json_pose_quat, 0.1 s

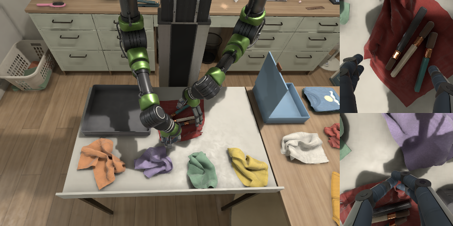R 391 -72 34, 0 0 -100, 0 -100 0, 0, tips 0 -5 145, 12 -1 146, -12 5 147. L 264 22 75, 14 -1 -99, -76 -64 -10, 126, tips 0 72 146, 12 -71 146, -12 -71 147. Base. Camera 780 -111 868, -55 4 -83, 3 100 3
{"right": {"position": [0.391, -0.072, 0.034], "rotation": [0.000, 1.000, -0.001, 0.001], "gripper": 0.000, "thumb": [0.000, -0.005, 0.145], "index": [0.012, -0.001, 0.146], "middle": [-0.012, 0.005, 0.147]}, "left": {"position": [0.264, 0.022, 0.075], "rotation": [0.026, -0.903, 0.424, -0.064], "gripper": 0.126, "thumb": [0.000, 0.072, 0.146], "index": [0.012, -0.071, 0.146], "middle": [-0.012, -0.071, 0.147]}, "base": [0.000, 0.000, 0.000]}

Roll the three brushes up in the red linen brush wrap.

{"right": {"thumb": [0.000, 0.011, 0.136], "index": [0.012, -0.013, 0.139], "middle": [-0.012, -0.010, 0.140]}, "left": {"position": [0.254, 0.011, 0.072], "rotation": [0.025, -0.856, 0.513, -0.054], "index": [0.012, -0.070, 0.147]}}
